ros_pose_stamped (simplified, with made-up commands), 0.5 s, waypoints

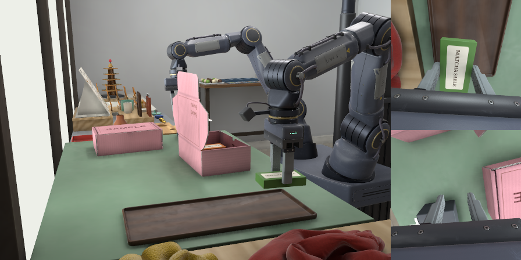R 496 -301 150, 0 9 -100, 98 -18 -2, 40. L 487 391 95, 1 0 -100, -18 -98 0, 55. Base. Camera 952 1089 377, -34 -92 -21, -94 35 -2
right_pose: {position: {x: 0.4963, y: -0.3014, z: 0.1500}, orientation: {x: -0.766, y: -0.641, z: -0.027, w: 0.035}}
right_gripper: {position: 0.0404}
left_pose: {position: {x: 0.4868, y: 0.3907, z: 0.0952}, orientation: {x: -0.996, y: 0.091, z: -0.003, w: 0.001}}
left_gripper: {position: 0.0550}
base: {forward: 0.0000, left: 0.0000, turn_left: 0.000}

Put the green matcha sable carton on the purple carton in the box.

right_pose: {position: {x: 0.4965, y: -0.3015, z: 0.1498}, orientation: {x: -0.766, y: -0.641, z: -0.028, w: 0.035}}
left_pose: {position: {x: 0.4711, y: 0.2934, z: 0.1387}, orientation: {x: -0.998, y: 0.068, z: 0.000, w: 0.000}}
left_gripper: {position: 0.0528}
